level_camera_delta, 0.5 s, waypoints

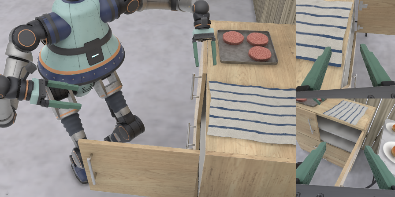R -247 746 781, 89 41 21, 24 -2 -97, 80. L 216 863 1090, 7 67 -74, -100 2 -8, 60. Camera 1800, -2 70 72, 100 2 0

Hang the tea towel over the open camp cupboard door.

R500500500500500500500 L505513467509467509500
